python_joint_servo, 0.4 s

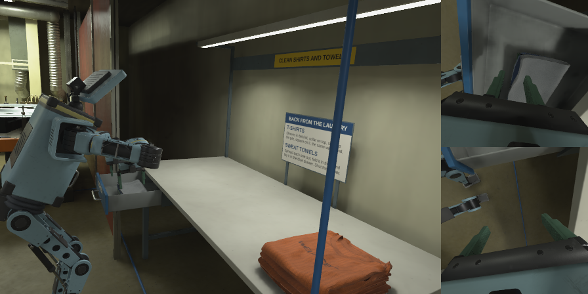R joints 106 45 -93 138 -109 89 9, 348 -159 863, 9 0 -100, 99 -10 9, 110. L joints 80 64 -73 124 -115 83 -38, 398 289 792, 6 -1 -100, 99 -13 6, 41. Torso joints 404. Base. Camera -194 -1673 1404, 58 79 -20, 81 -58 6
right.servo_j([1.853, 0.788, -1.629, 2.402, -1.895, 1.547, 0.150])
right.gripper.move(0.110)
left.servo_j([1.390, 1.119, -1.276, 2.172, -2.007, 1.442, -0.671])
left.gripper.move(0.041)
torso.move(0.404)
base.move(0.000, 0.000, 0.000)

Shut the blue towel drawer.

right.servo_j([1.832, 0.787, -1.606, 2.397, -1.893, 1.563, 0.143])
left.servo_j([1.372, 1.117, -1.255, 2.174, -2.010, 1.452, -0.674])
torso.move(0.407)
